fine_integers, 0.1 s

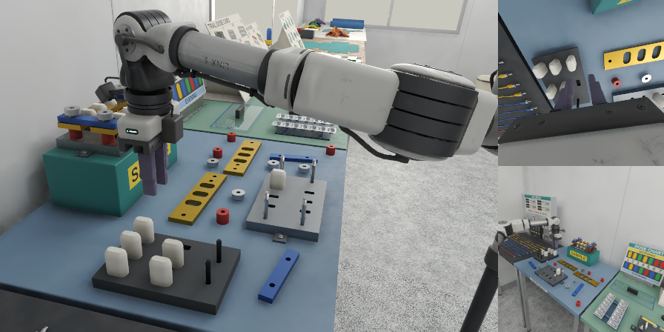R 824 146 120, 0 0 -100, -8 -100 0, 28. Base. Camera 596 683 429, 13 -89 -44, -99 -16 4
82384,14604,12038,31363,-1288,-37,2804,0,0,0

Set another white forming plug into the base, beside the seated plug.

83912,16356,10238,31407,-1301,45,2804,-24,-14,0
